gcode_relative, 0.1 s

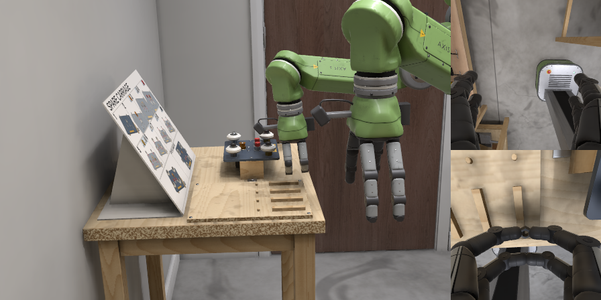R 441 -158 856, -9 1 -100, -5 -100 0, 7, tips 19 -12 130, 18 11 130, -18 6 127, -18 -5 127. L 385 364 1009, 0 0 -100, 0 -100 0, 126, tips 18 74 147, 18 -74 147, -18 -74 147, -18 74 147. Base. Camera 584 1164 1336, 2 -95 -30, -100 -1 -5

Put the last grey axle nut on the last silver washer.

T1 G91 G1 X8.7 Y-12.6 Z15.3 A0.0 B-0.1 C-2.7 S0.0
T1 M100 (thumb) 0.4 -1.1 1.0
T1 M100 (index) 0.0 1.5 1.1
T1 M100 (middle) 0.0 1.5 1.1
T1 M100 (ring) 0.0 -1.5 1.1
